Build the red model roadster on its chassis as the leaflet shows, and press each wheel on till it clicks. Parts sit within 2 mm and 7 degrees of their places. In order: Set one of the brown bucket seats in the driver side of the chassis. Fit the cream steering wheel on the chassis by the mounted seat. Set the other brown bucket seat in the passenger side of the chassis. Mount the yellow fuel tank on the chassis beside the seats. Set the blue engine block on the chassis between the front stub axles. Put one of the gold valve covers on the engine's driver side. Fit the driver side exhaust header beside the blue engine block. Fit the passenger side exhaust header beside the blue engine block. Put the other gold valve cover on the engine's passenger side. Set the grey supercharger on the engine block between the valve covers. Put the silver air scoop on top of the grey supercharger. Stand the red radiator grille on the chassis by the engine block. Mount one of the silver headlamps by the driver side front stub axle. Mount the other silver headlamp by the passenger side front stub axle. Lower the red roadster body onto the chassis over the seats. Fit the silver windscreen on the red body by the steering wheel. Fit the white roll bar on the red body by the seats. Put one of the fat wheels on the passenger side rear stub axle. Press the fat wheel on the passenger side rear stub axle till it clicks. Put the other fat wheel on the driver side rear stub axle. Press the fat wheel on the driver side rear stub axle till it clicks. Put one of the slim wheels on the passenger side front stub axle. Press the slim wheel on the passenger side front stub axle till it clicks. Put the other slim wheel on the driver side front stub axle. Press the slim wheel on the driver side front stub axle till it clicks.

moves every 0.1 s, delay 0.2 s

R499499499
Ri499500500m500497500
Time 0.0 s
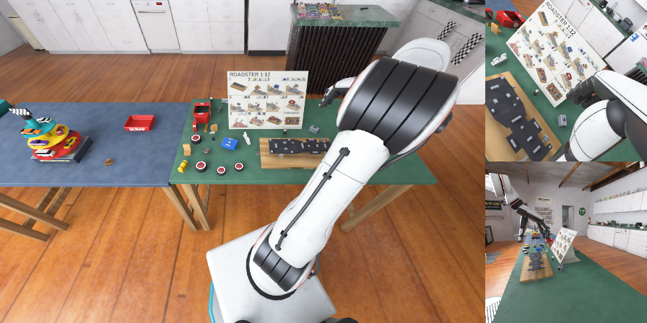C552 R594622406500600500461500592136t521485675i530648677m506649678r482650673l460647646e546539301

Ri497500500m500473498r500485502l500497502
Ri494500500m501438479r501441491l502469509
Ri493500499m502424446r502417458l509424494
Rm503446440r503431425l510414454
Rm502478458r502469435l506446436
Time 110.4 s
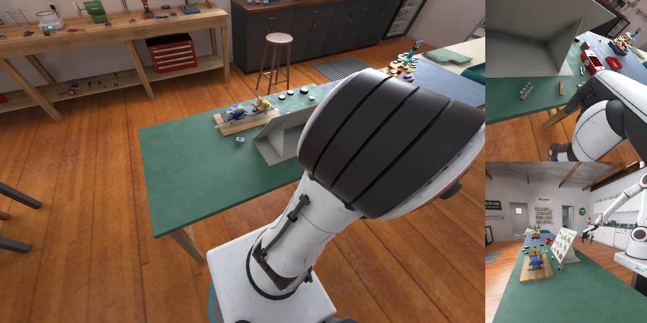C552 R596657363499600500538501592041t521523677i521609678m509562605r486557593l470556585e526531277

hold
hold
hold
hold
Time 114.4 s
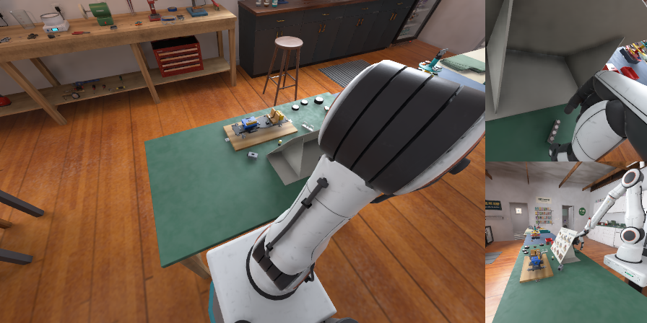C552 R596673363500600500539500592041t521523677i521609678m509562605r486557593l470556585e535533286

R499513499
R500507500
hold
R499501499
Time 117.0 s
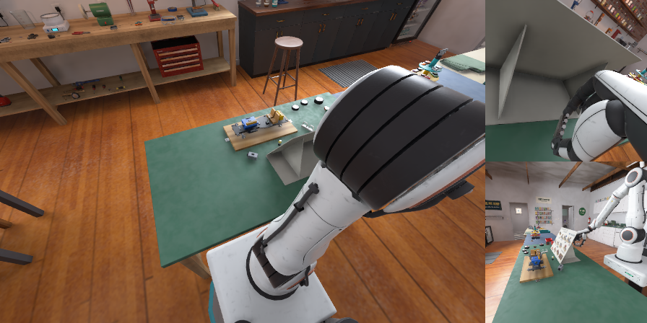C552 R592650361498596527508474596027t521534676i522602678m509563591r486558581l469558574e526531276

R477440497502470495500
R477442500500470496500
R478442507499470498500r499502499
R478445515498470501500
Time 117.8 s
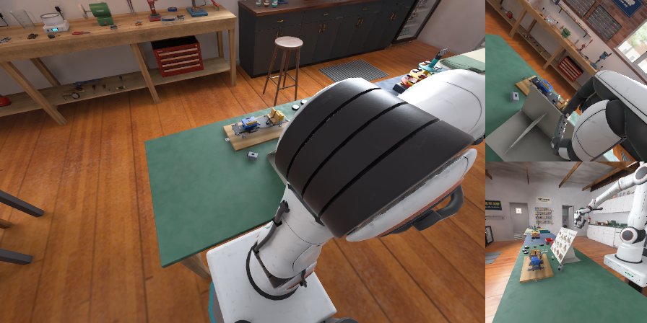C552 R574605367484595527436470571027t521534676i522602678m509564589r485561579l469560572e528531278

R478506559505479511500
R474516556504480508500
R469525551503480504500
R465531547502481501500
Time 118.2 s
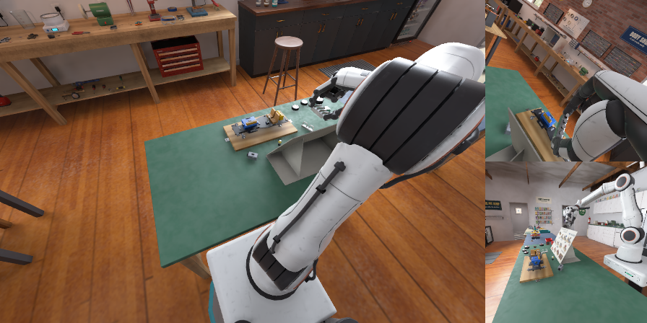C552 R562604394460589520421455541027t521534676i522602678m509564589r485561579l469560572e547539300

R463535541502481497500
R460537537502481494500
R458539532502480492500
R456541529502479490500
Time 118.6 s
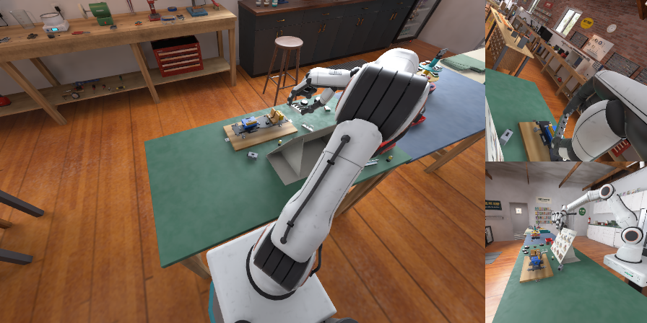C552 R547618411459591508411458516027t521534676i522602678m509564589r485561579l469560572e551550321

R456542527503479487500
R456542525503480485500
R458540523503482485500
R461537522503484486500
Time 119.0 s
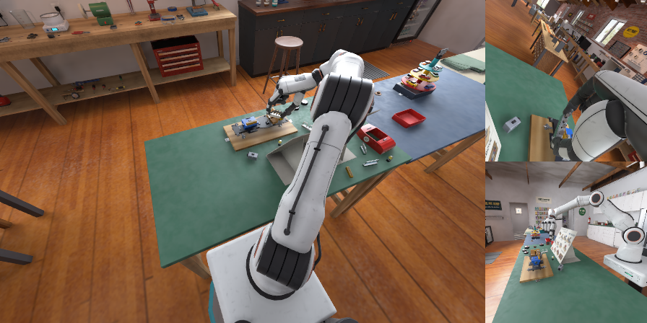C552 R532635422472596500405472489027t521534676i522602678m509564589r485561579l469560572e544563338

R467532519504487487500
R473528516504490488500
R481522512503494491500
R486519509502497494500
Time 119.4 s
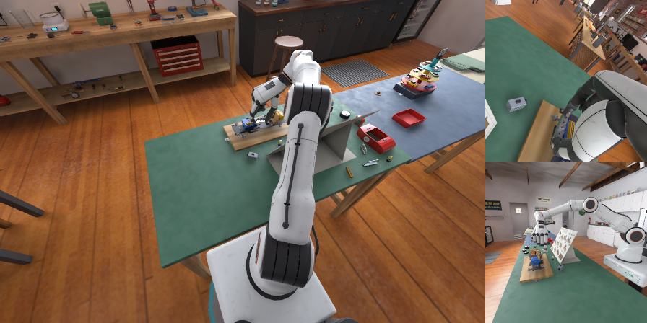C552 R517652432495600499406495465027t521534676i522602678m509564589r485561579l469560572e534573348

R493516505
R498513501
R501509499
R501505499501499500500
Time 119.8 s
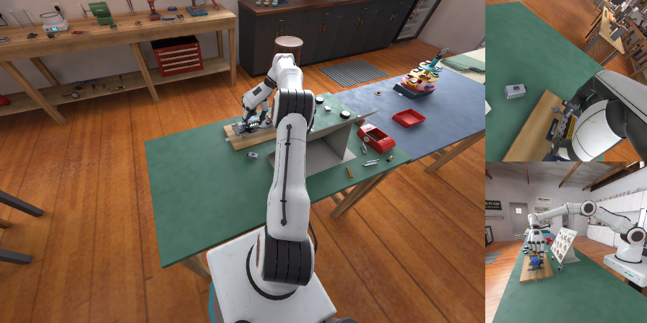C552 R513660435501600500407501462027t521534676i522602678m509564589r485561579l469560572e531577351

R500502499
hold
hold
hold
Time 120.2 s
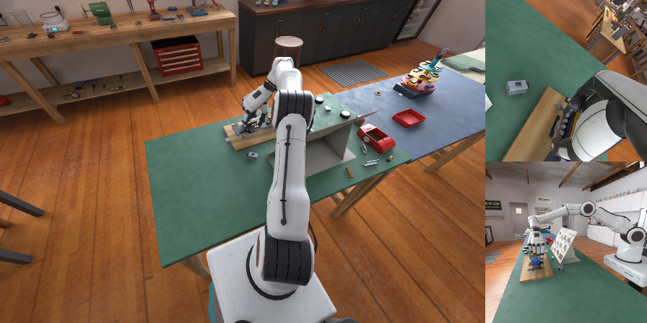C552 R513662435501600500408501462027t521534676i522602678m509564589r485561579l469560572e531578351

hold
hold
R500499498
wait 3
R499499497
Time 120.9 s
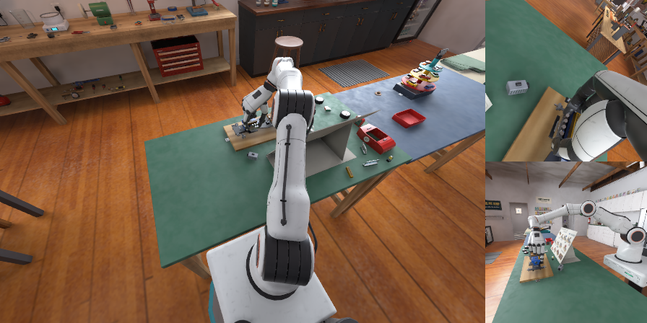C552 R513662435501600500408501462027t521534676i522602678m509564589r485561579l469560572e531577351

R498500496501501501500
R498501496
R500502497
R500503499
R500504499
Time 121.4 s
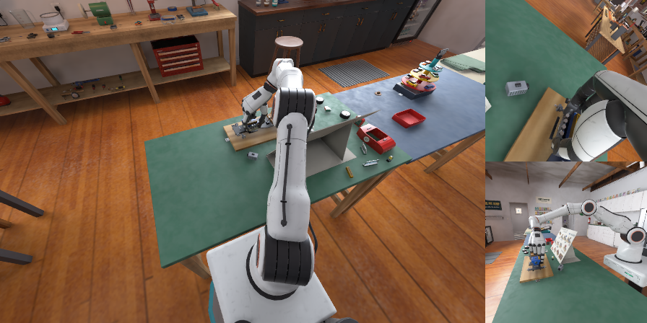C552 R513662434500600501407500462027t521534676i522602678m509564589r485561579l469560572e531575350

R500504499
R500503499
R500503499
R500503499
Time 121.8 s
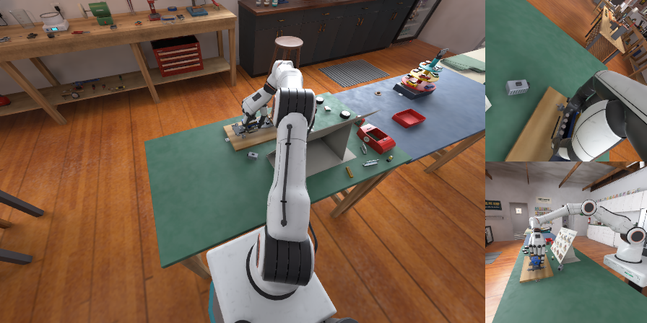C552 R513664434500600501407500462027t521535676i522602678m509564589r485561579l469560572e531576351

R500503499
hold
R500499499t502517497
hold
hold
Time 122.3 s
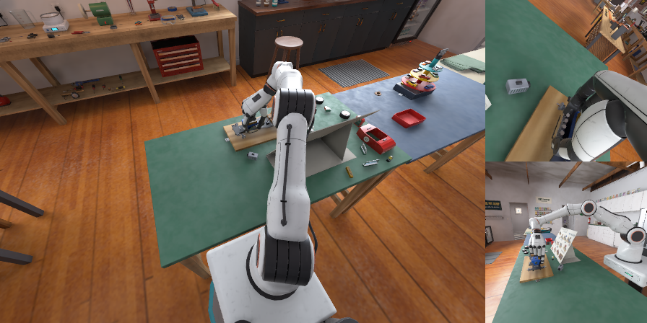C552 R513665434500600501407500462027t521534676i522602678m509564589r485561579l469560572e531576351

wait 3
Rt502516497i501483497
R501499498t501508499i501492499
Rt500499500i501500500
Ri501501500
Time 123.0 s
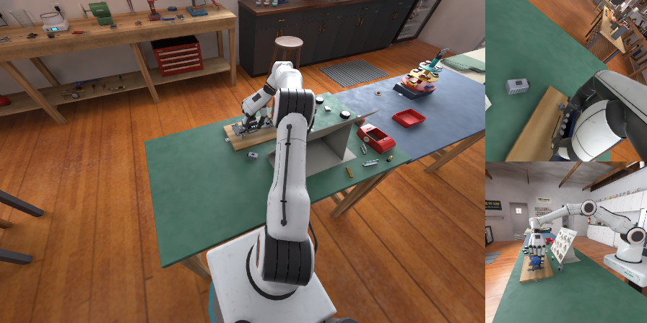C552 R513665434500600501407500462028t521534677i521603678m509564589r485561579l469560572e531576350

Rt500498500i500501500
Rt501498500i500501500
Rt500497500i500503500
Rt500491500i500508500m500499506r500499502l500499502
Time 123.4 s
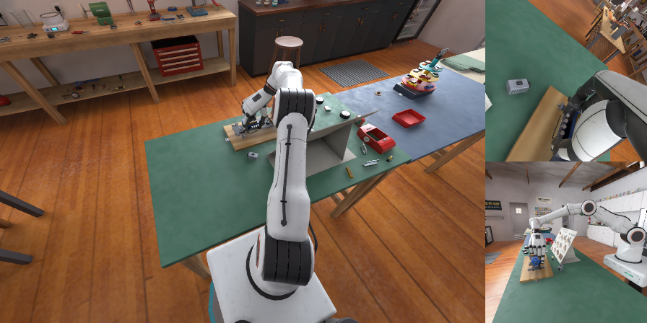C552 R513665433500600501407500462031t522532677i522605678m509564589r485561579l469560572e531576350

Rm500499508r500497509l501497507
Ri499503500m500500508r500498507l501498505
R499493499i499498500m500500508r500499504l501498507
R499481499i500498500m500499507r500498505l501499506
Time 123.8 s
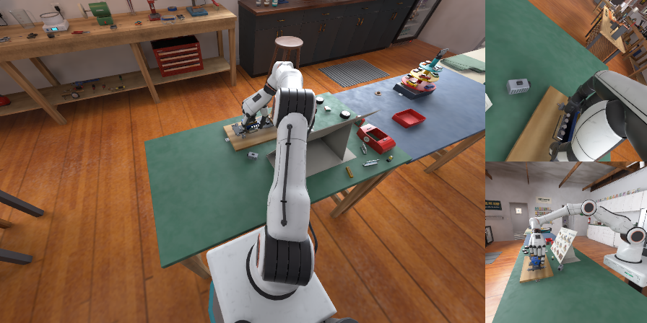C552 R513665433500600501407500462042t521524677i522612678m509563597r486558586l469557578e531576350

R503472499499501500500m500499506
R512474498498505500500r500498504
R524479498496510501500r500500503l501500501
R540480499495516502500
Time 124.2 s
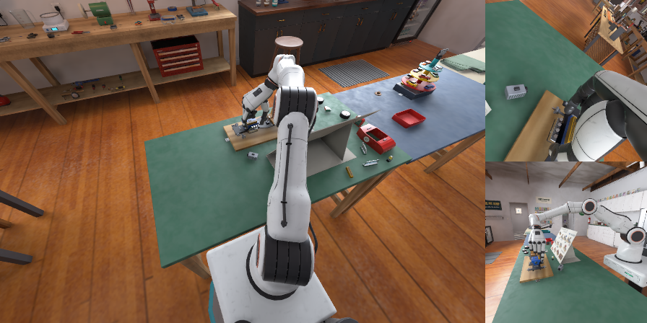C552 R515656433500600500406500465041t521523677i522610678m509562605r486556591l470556584e532573349

R553481500496519503500r500501502
R561482500498519505500
R563482502501518505500
R565483503505517504500
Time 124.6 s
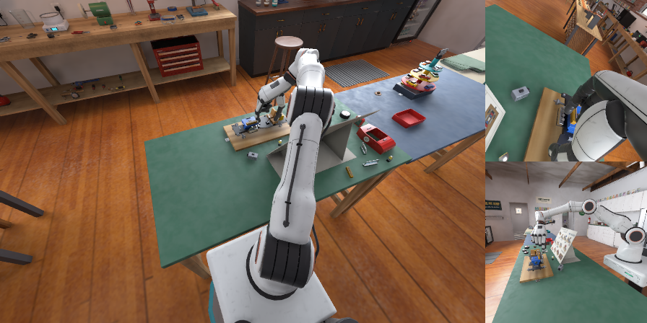C552 R539647433493600495400493494041t521523677i522610678m509562605r486557594l470556584e544573346

R563485503508515503500
R563485502510513502500
R563485501511512501500
R562485500511512500500
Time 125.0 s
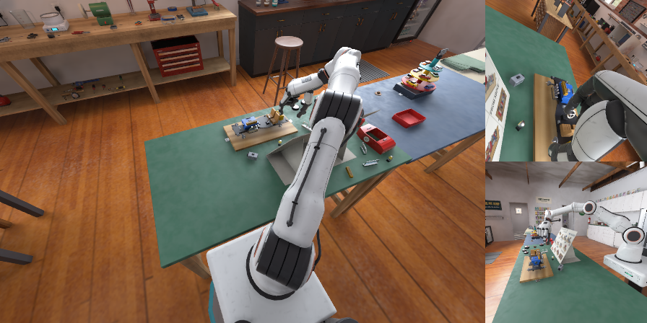C552 R567640436488599509402487515041t521523677i522610678m509562605r486557594l470556584e557573340

R562484498512512500500
R562483497513512499500
R561482498513512498500
R560481501512513497500
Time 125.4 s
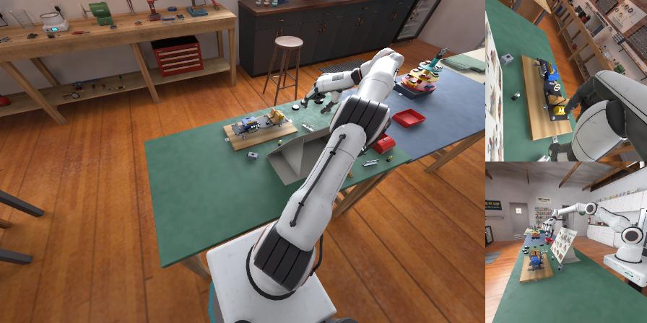C552 R595633436490596528406482530041t521523677i522610678m509562605r486557594l470556584e568573333

R560481503510517496500
R560482502507522497500
R560487498503526499500
R560497491498530502500
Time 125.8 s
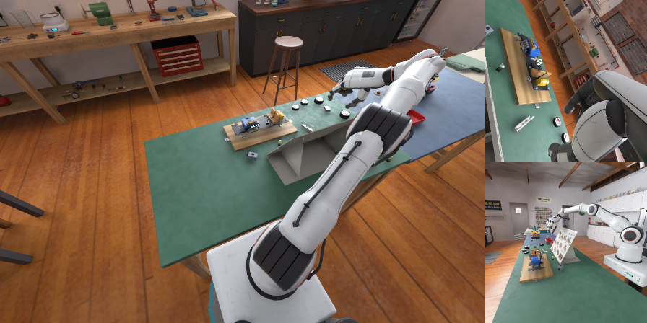C552 R618626437500592539415480549041t521523677i522610678m509562605r486557594l470556584e576574327

R558508483495533506500
R552519475493534509500
R546528470491534510500
R538535466490533511500
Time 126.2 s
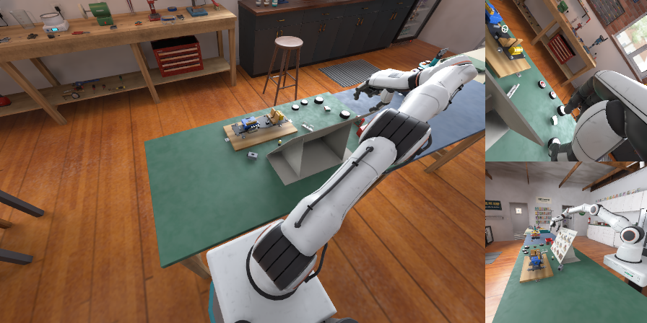C552 R646631428506596526456479587041t521523677i522610678m509562605r486557594l470556584e581573321

R530541466489530510500
R519547468489526508500
R508548475490519504500
R497545484491510500500
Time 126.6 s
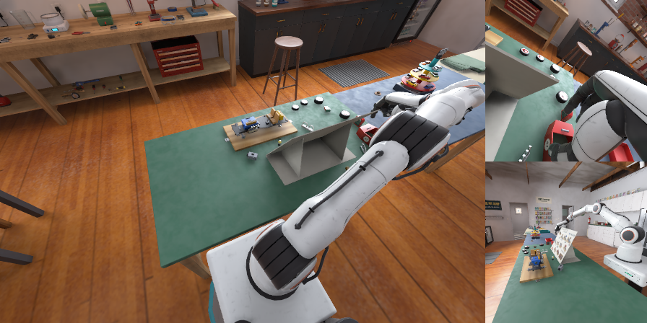C552 R657647415498599511495488599041t521523677i522610678m509562605r486557594l470556584e582570316

R490538492492503498500
R489528497494499497500
R493516500497498497500
R496506500
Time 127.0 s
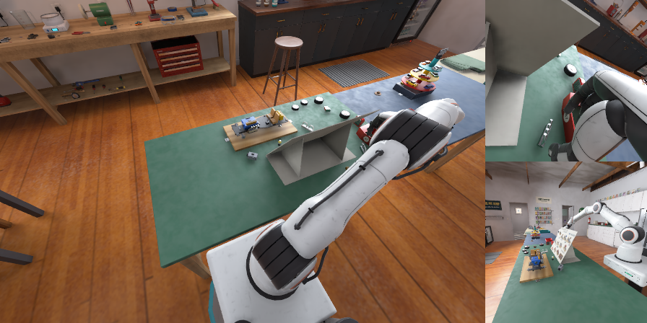C552 R656664409499600501503499600041t521523677i522610678m509562605r486557594l470556584e581570317

hold
hold
hold
hold
hold
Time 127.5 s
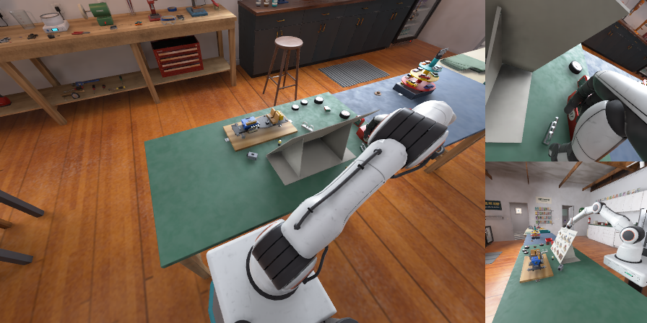C552 R655666410500600500502500600041t521523677i522610678m509562605r486557594l470556584e581570317

R499499500
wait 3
R498507500
R498515500
R499520499
R500518499
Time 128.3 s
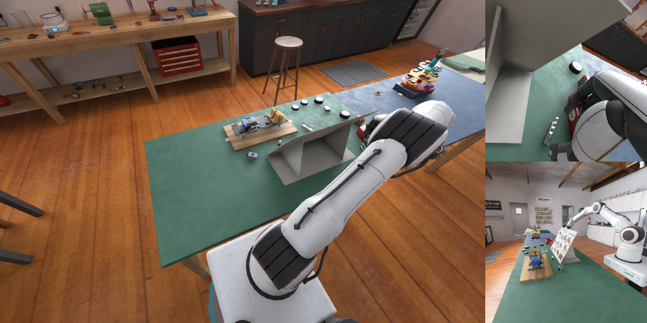C552 R655668410500600500502500600041t521523677i522610678m509562605r486557594l470556584e581571318

R499517499
R499517499
R499512500
R499506500
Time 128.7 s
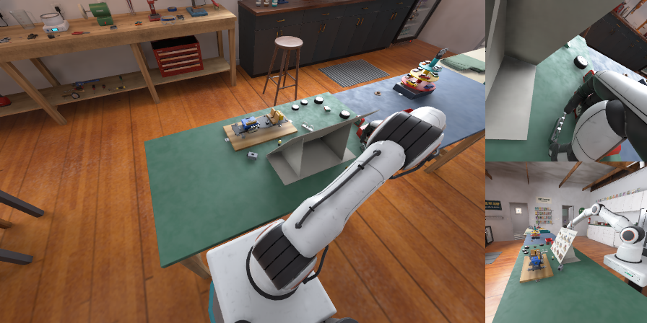C552 R655676410500600500502500600041t521523677i522610678m509562605r486557594l470556584e583574319

R499502499
hold
hold
R499500499500501500500t500504500i500498500
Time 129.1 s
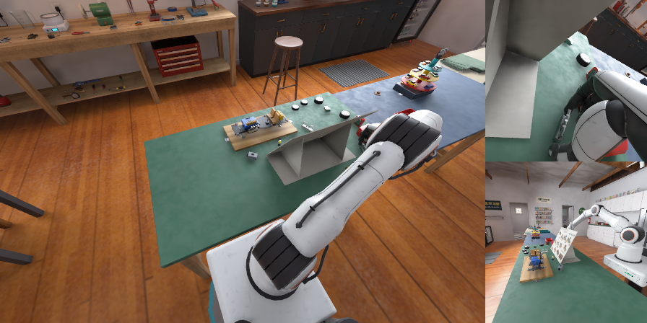C552 R655679410500600500502500600041t521523677i522610678m509562605r486557594l470556584e583575319

R500499499t500506500i500495500
hold
R499499499t500505500i500495500
Rt500505500i500495500
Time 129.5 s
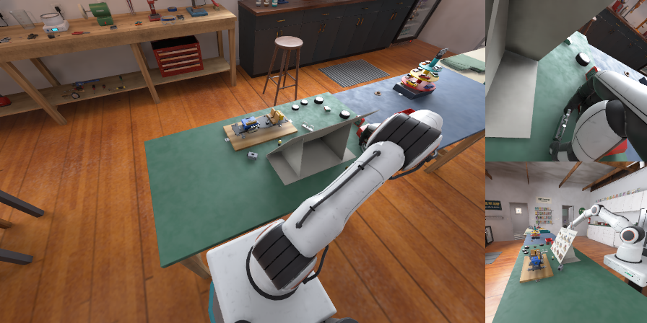C552 R655679410500600500503500600034t521528677i522606678m509562605r486557594l470556584e583574319

Rt500505500
Rt500505500i500495500
Rt500502499i500497499
Rt501508498i501491498m500500497r500501497l500500498
Rt501515497i501485497m500499495r500500496l500500496
